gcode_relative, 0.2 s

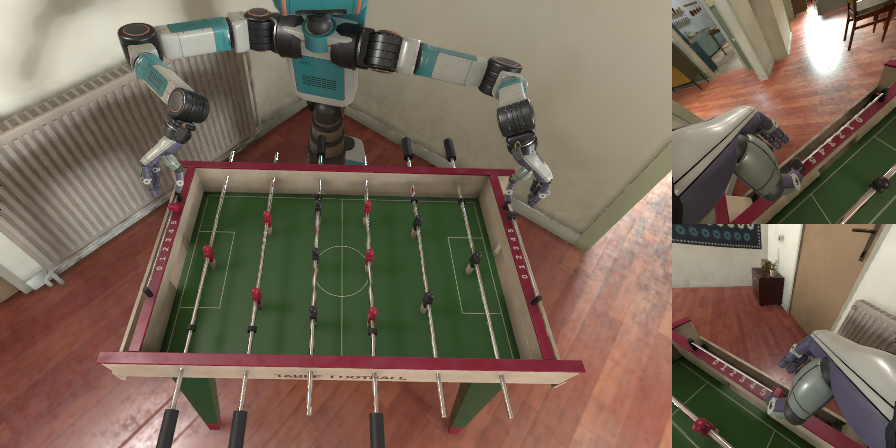R 645 -241 214, 42 25 -87, 41 -91 -6, 44, tips 15 18 122, 21 77 123, 4 77 123, -12 78 120, -27 79 107. L 412 641 215, 25 -8 -96, 6 -99 10, 44, tips 15 -18 122, 21 -77 123, 4 -77 123, -12 -78 120, -28 -80 106. Camera 1161 332 978, -57 -14 -81, -27 96 3

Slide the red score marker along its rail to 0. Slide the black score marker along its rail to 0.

T1 G91 G1 X-0.5 Y-1.2 Z-8.1 A1.5 B-0.8 C-2.9 S43.6
T2 G91 G1 X-0.1 Y1.6 Z-8.9 A-0.6 B-0.3 C3.9 S43.9
